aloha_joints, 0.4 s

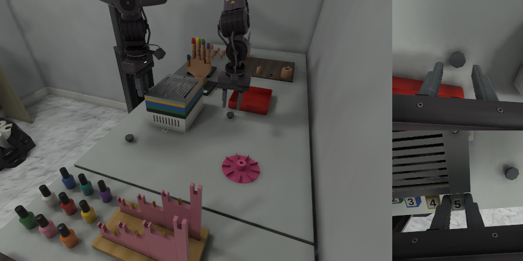R joints 92 42 -114 110 -68 -6 122, 417 -172 128, 0 0 -100, 56 -83 0, 19. L joints 85 8 -123 54 -58 14 91, 581 100 59, 0 0 -100, -77 -63 0, 42. Torso joints 820. Base. Camera 1091 -424 495, -64 46 -61, 58 82 0
[1.475, 0.134, -2.145, 0.946, -1.019, 0.244, 1.596, 0.38, 1.612, 0.737, -1.994, 1.924, -1.189, -0.111, 2.134, 0.18, 0.820, 0.000, 0.000, 0.000]

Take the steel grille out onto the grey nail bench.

[1.476, 0.135, -2.144, 0.949, -1.019, 0.243, 1.597, 0.38, 1.671, 0.763, -1.949, 1.972, -1.260, -0.059, 2.159, 0.00, 0.820, 0.000, 0.000, 0.000]
